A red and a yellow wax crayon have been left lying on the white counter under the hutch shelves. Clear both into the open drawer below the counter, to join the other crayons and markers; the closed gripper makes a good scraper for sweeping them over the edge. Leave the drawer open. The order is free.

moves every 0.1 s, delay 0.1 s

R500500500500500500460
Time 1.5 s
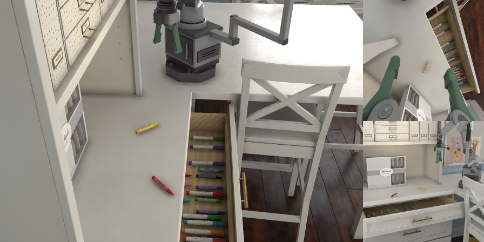C534 R488647576501600501566500425100

R501504494498494500460
R502510486496485501460
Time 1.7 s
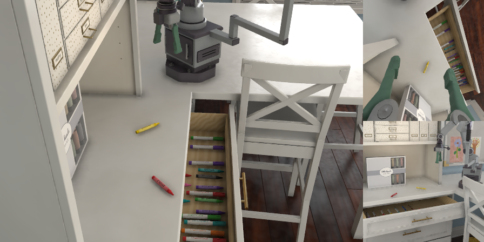C534 R488647576501600500566500425096

R503517477494475502462
R504522470492467503500
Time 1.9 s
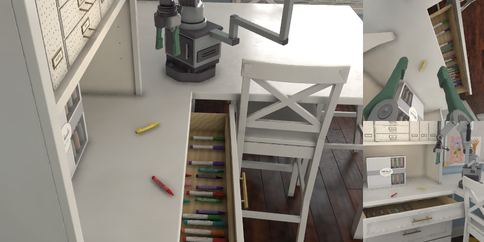C534 R488650572500600497576498435059

R505525465490462505500
R506527463489458507500
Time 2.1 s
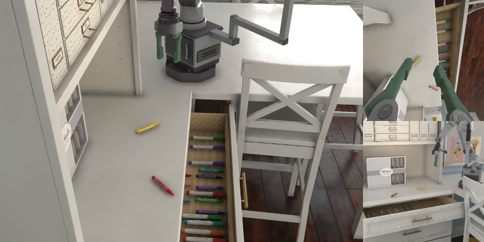C534 R489655565499600491590497457050

R507528464489456509500
R508529465489456511500
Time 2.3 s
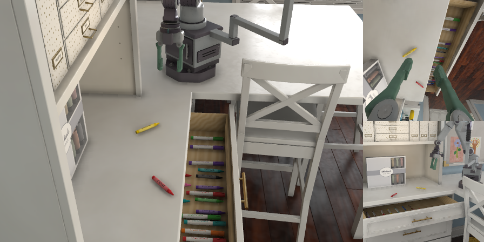C534 R491661557498598482599500488050

R507525470490462512500
R506519477492470511500
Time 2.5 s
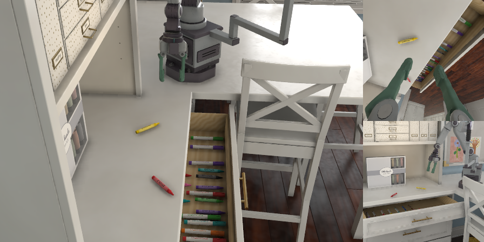C534 R492667550497597474598508519050

R505516482493475510500
R506515484494477509500
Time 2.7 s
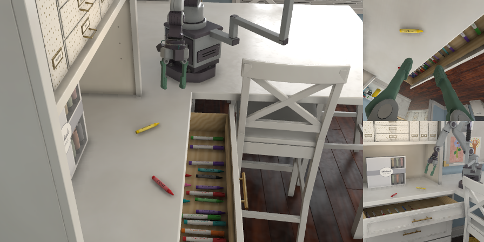C534 R493671545495595468591517538050

R504515486495480509500
R502514488495484510500
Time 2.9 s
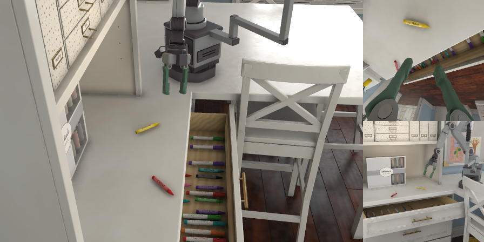C534 R494674542495593463582525551050

R501514489495486511500
R501514489495485512500
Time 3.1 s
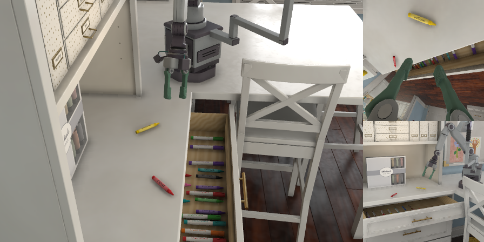C534 R495677540493591459575532558050

R501515488496485512500
R498517489497483516500
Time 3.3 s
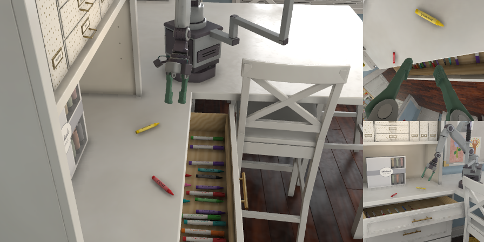C534 R495680537490589455564541565050

R494520490497480521500
R491521493498478526500
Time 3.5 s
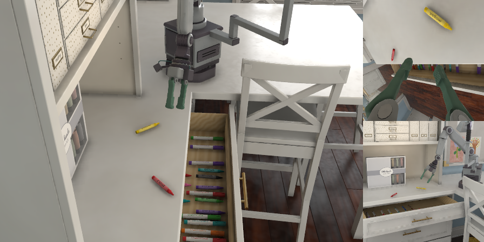C534 R494684535484586452549549572050

R487522497501477531500
R484521501504478534500
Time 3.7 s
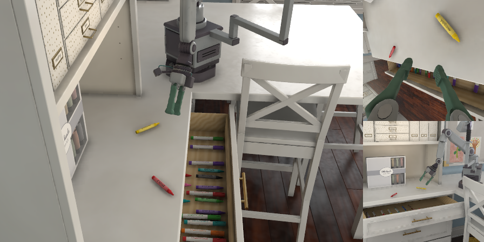C534 R492689533476582448526558578050

R481519506507479536500
R480516511510480538500
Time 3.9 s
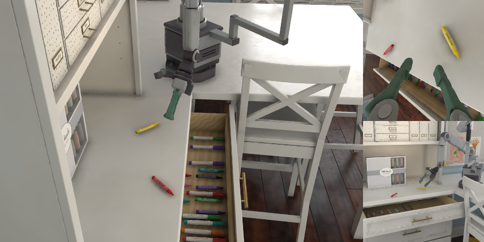C534 R488694534464576446498558582050

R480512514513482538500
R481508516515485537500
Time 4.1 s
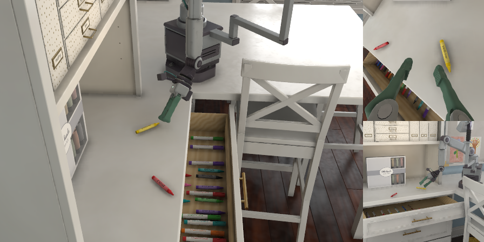C534 R483697537451568445471546584050

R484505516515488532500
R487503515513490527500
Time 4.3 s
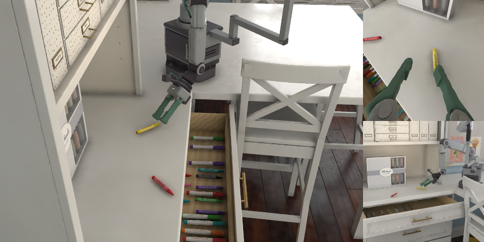C534 R479698540440560447452526584050

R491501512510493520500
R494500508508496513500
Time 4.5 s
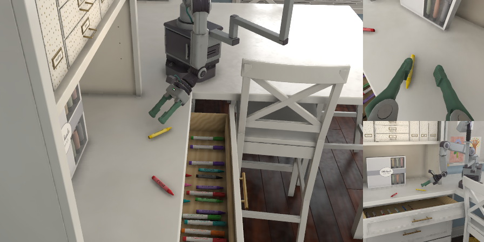C534 R477699543433553448443509582050

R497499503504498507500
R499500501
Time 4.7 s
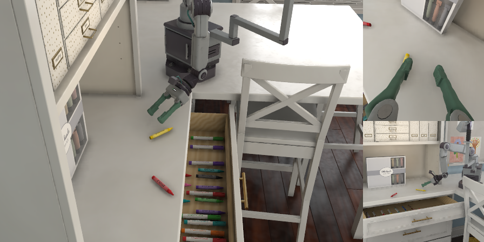C534 R476698544430550449441501581050

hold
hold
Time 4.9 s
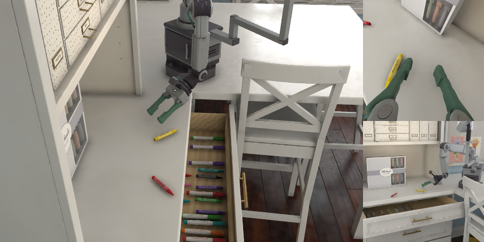C534 R476698545430550448441500580050

R505496496499500498500
R511493491497499497500
R517496487496498497500
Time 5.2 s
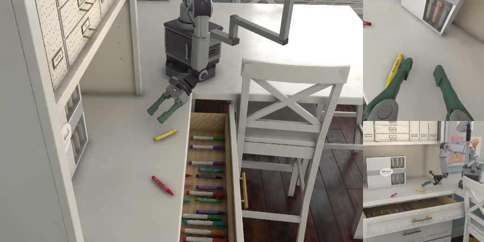C534 R476698544431550448441501580050

R520501486495498497500
R518504488496499497500
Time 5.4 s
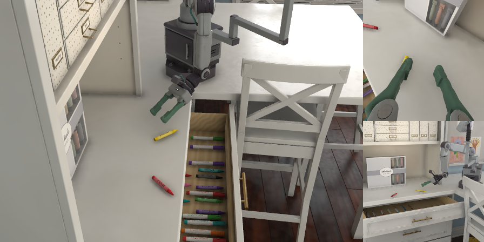C534 R480697541432550446440505580050

R513504491497499497500
R507502495
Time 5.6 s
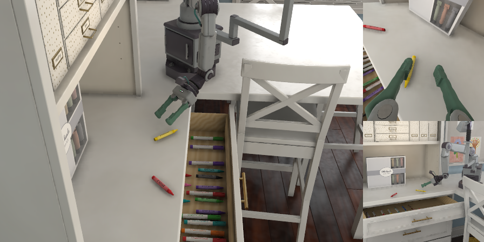C534 R484698539434550444439508579050

hold
hold
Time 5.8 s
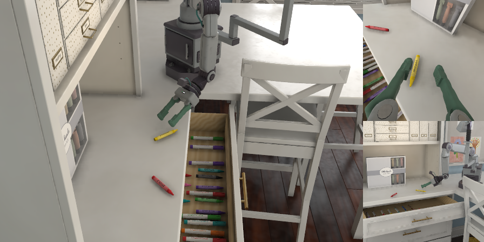C534 R485698537435550443439510578050

hold
R511506493501495501490
R520513488501491501500
